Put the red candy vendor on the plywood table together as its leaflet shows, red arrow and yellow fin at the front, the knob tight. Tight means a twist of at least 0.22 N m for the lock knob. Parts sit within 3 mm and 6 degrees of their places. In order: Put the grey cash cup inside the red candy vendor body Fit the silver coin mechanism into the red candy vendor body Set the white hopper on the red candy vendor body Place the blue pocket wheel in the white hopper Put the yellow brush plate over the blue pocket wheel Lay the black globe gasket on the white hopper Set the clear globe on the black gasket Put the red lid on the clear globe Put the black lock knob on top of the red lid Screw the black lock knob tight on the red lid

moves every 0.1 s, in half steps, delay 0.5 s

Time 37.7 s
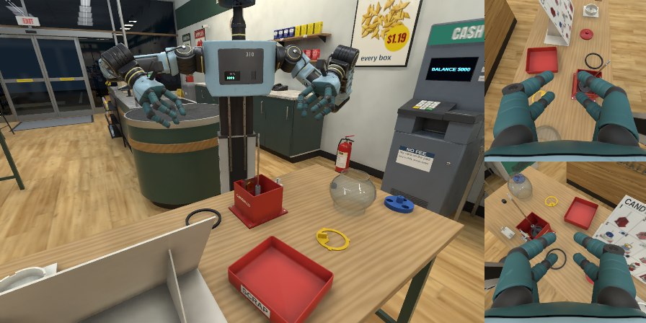C523 R453533412568569474465500406024t519480631i519520631m481520631r481480631e379501494 L553532429443569455437499578033t519525631i519475631m481475631r481525631e605535516

B520450501
B522445501
B524442501
B525439502
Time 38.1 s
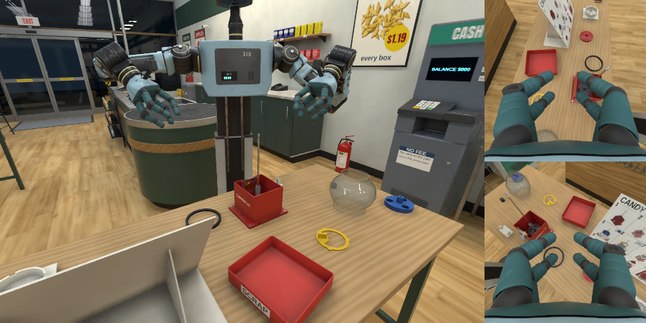C523 R448532409568569474465500406024t519480631i519520631m481520631r481480631e373501489 L548532425443568454437499578033t519525631i519475631m481475631r481525631e599535512

B526437502
B525437501
B525439501
B524442502
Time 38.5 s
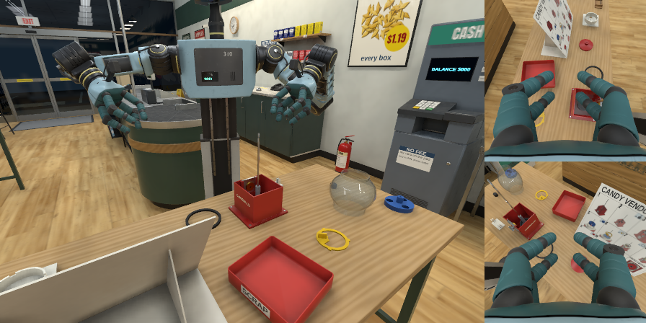C523 R428533396568569475465500406024t519480631i519520631m481520631r481480631e353501477 L528532413443569454437499577033t519525631i519475631m481475631r481525631e579535500

B522446502
B519451501
B517458500
B514466501
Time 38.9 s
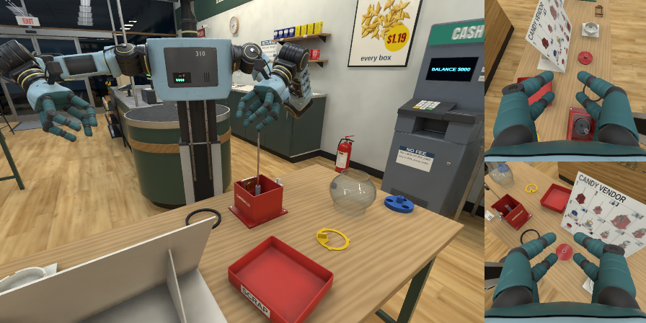C523 R403533380568569475466500406024t519480631i519520631m481520631r481480631e329501461 L503533398444569454436499577033t519525631i519475631m481475631r481525631e554535485

B510474501
B507483500
B503492500
hold
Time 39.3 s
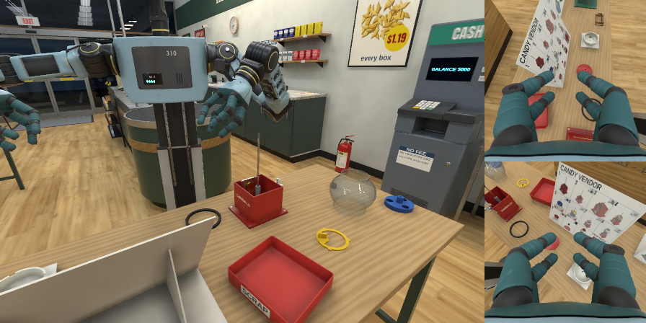C523 R380533365568569476466500406024t519480631i519520631m481520631r481480631e303501445 L479532383444569454436499577033t519525631i519475631m481475631r481525631e529535470

hold
hold
hold
hold
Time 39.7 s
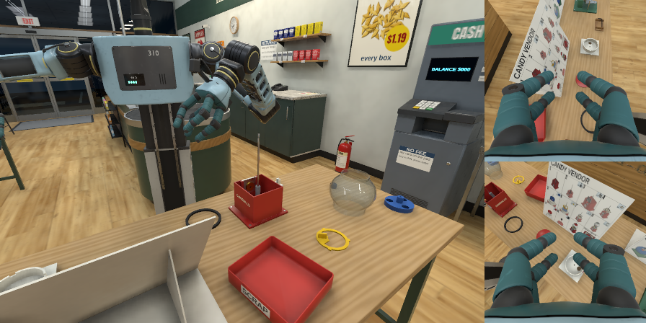C523 R371533360568569476466500406024t519480631i519520631m481520631r481480631e296501440 L471532378444569454436499577033t519525631i519475631m481475631r481525631e522535466

hold
hold
hold
R498520502t500490500i500510500m500510500r500490500
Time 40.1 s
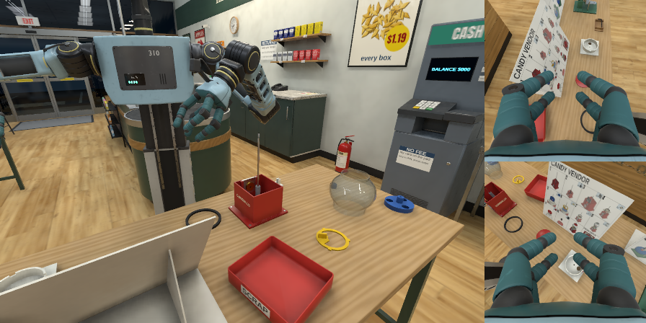C523 R371532360568569475466500406024t519480631i519520631m481520631r481480631e296501440 L471532378444569454436499577033t519525631i519475631m481475631r481525631e521535466

R490548498498502498500t500479500i500522500m500521500r500478500
R483580494499506496500t500469500i500532500m500532500r500468500
R479602491499508496500t500465500i500537500m500537500r500463500
R478614491497508495500i500528499m500528499
